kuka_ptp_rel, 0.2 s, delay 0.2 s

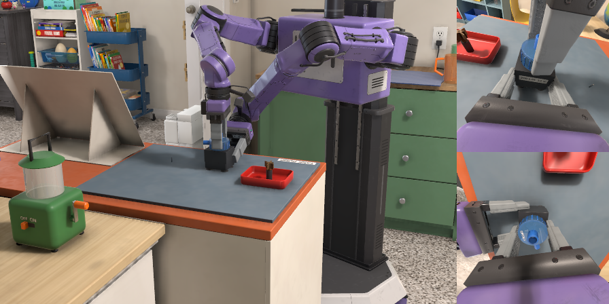R joints 107 7 63 70 -39 -88 137, 557 0 86, 0 0 -100, 82 57 0, 54. L joints 104 -11 49 94 -94 -110 -6, 535 -9 39, 84 35 -42, 38 -92 0, 66. Torso joints 646. Base. Camera 1650 1157 568, -66 -68 -31, -71 70 -2

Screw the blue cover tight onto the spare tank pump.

R: PTP_REL {A1 0.14, A2 -0.09, A3 -0.24, A4 -0.08, A5 0.26, A6 0.11, A7 2.47}
R: GRIP(44.2)
L: PTP_REL {A1 0.03, A2 0.05, A3 0.01, A4 0.06, A5 -0.02, A6 0.03, A7 -0.01}
L: GRIP(55.8)
